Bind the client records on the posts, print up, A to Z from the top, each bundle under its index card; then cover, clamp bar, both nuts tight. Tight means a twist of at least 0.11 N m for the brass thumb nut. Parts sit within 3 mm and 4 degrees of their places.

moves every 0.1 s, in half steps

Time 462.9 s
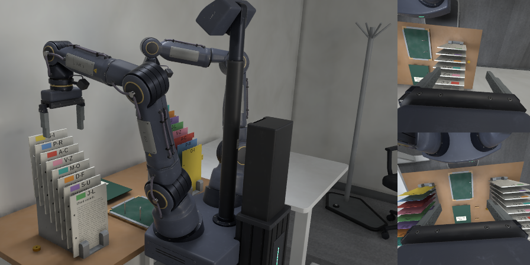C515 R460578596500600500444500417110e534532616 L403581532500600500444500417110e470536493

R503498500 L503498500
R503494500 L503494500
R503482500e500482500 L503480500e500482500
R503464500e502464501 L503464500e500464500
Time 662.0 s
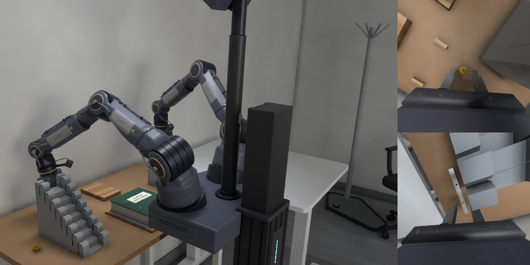C515 R459658712501600500430500429032e507550674 L373672593524597498493500400040e423570583

R518576516500466503500
R513550509502478501500 L503498500500500500500
R508524503
R503506500500496500500
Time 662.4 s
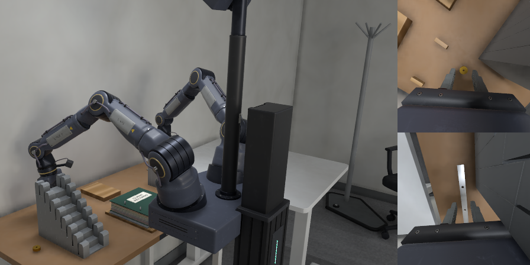C515 R462670714500600500444500417032e507557679 L373672593524597498493500400040e423570583

hold
hold
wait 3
R500496497
hold
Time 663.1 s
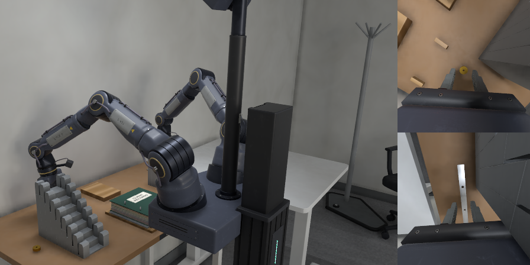C515 R461670714500600500444500417032e507557679 L373672593524597498493500400040e423570583

hold
hold
R500512500 L501510498
R499528502 L500524497
R496544502 L500536497
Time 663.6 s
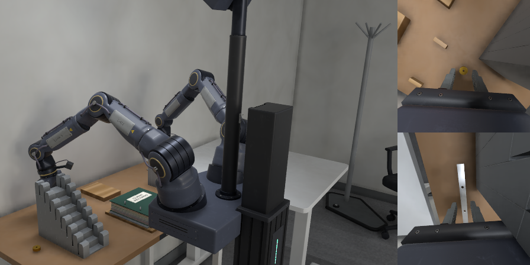C515 R461673715500600500444500417032e506560680 L373674593524597498493500400040e422572583

R496548502 L501538498
R499542502 L502532497
R500532500500502500468 L502524497502500501460
R500520500 L501514498
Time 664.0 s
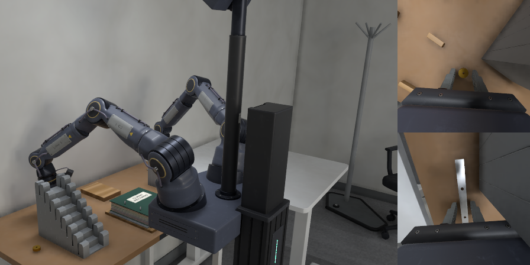C515 R460683715500600499444500417032e503567682 L373682593524597499493500400040e420577583

R501510498502500501500 L501510498
hold
hold
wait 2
R501500498
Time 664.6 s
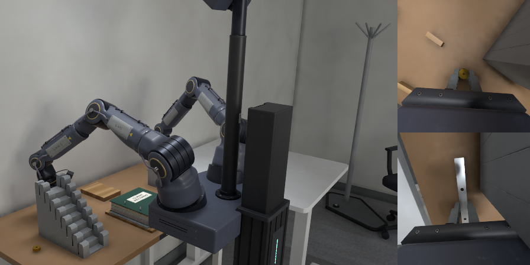C515 R460684715500600500444500417017e503567682 L373683593524597499493501400022e420578583

hold
hold
R501486498
R501468498
R496444499
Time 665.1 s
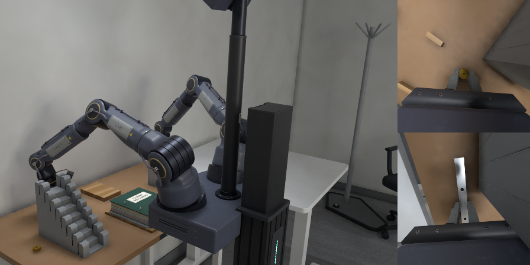C515 R460680715500600500444500417017e503565682 L373683593524597499493500400022e420578583

R493422500
R490402500
R486390502
R483390503
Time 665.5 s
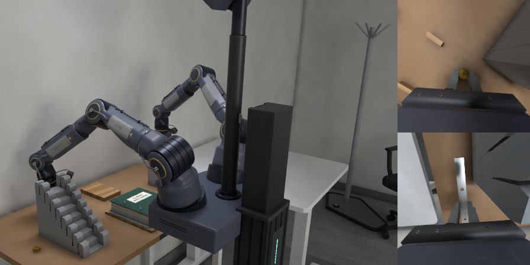C515 R458659716499600500444500417017e507554677 L373683593524597499493501400022e420578583

R482390502e516464482
R483386500
R483390493
R481408462
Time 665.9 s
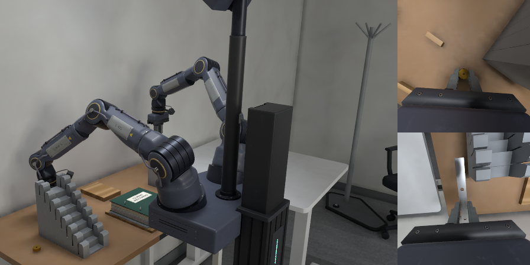C515 R454636715499600500444500417017e511545672 L373683593524597499493500400022e420578583

R481430430
R484458405
R488482393
R489494389
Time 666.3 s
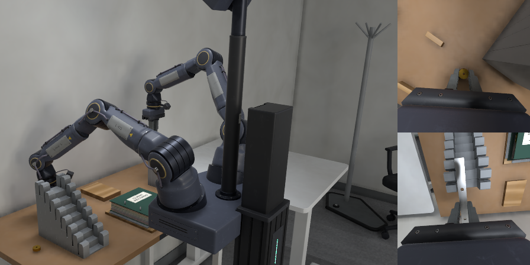C515 R450628695500600500444500417017e513535663 L373683593524597499493501400022e420578583

R488498386
R487506387
R486518389498500499500
R485530394
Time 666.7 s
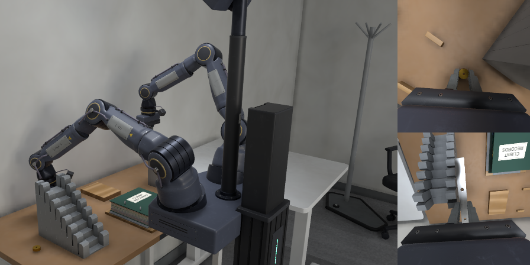C515 R447631671500600500444500417017e512530655 L373683593524597499493501400022e420578583

R484540398
R485546401500500500500
R485546401
R483546400
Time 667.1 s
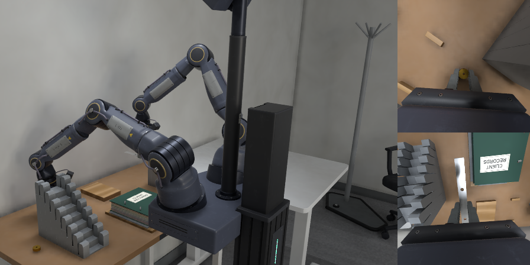C515 R443641649500600500444501417017e504531648 L373683593524597499493501400022e420578583

R485546401
R484548398
R483546400
R485546401
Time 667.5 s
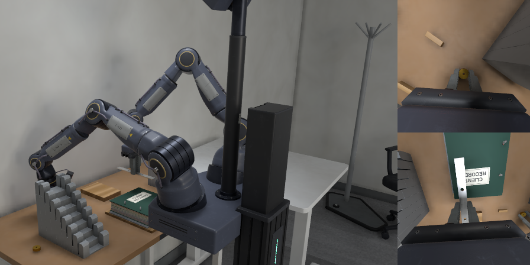C515 R440652627501600500444501417017e492534638 L373683593524597499493501400022e420578583

R486546399
R485546401
R486542406e453532445
R489536423e463530456
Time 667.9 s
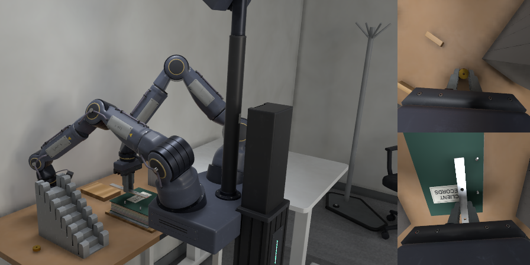C515 R436662606501600500444501417017e481540625 L373683593524597499493501400022e420578583

R493524448
R497510473
R501502491
hold
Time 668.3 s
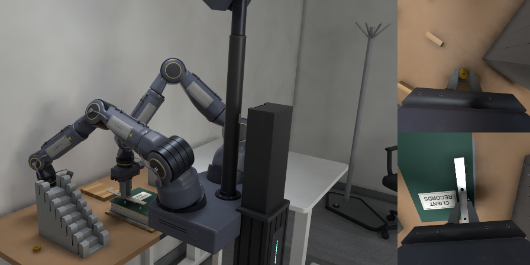C515 R436664601500600500444500417017e478543621 L373683593524597499493501400022e420578583

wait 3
R503498502
hold
hold
R502500501
hold
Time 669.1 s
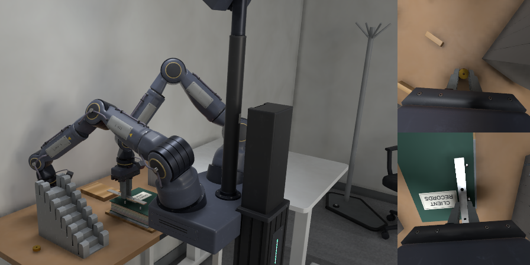C515 R436664602500600500444500417017e479543621 L373683593524597499493501400022e420578583

R503498500
R509500491
R517500480
R524502473
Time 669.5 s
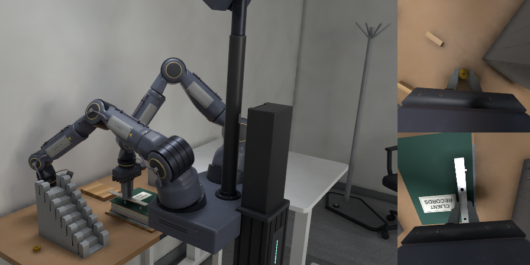C515 R438665599500600500444500417017e479542619 L373683593524597499493501400022e420578583

R525502471
R524502473
R520500475
R518500481
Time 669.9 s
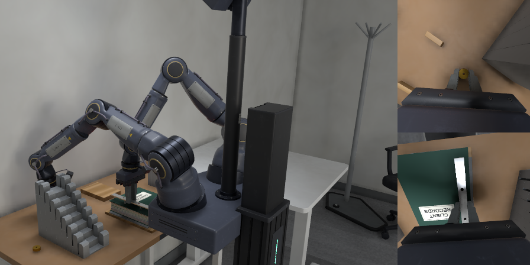C515 R442665594500600500444500417017e480541615 L373683593524597499493501400022e420578583

R511502488
R507502493
R505504496
R504506498
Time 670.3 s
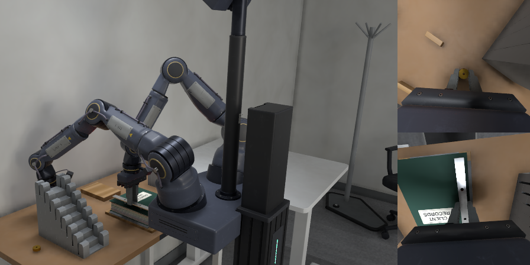C515 R443666592500600500444500417017e480541613 L373683593524597499493501400022e420578583

R503508500
R503506500
R502504501
hold
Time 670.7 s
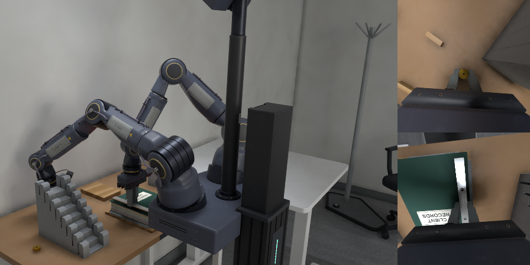C515 R443668592500600500444500417017e479542613 L373683593524597499493501400022e420578583

hold
hold
R503508500
R503514500502500501514
R503512500500500500511
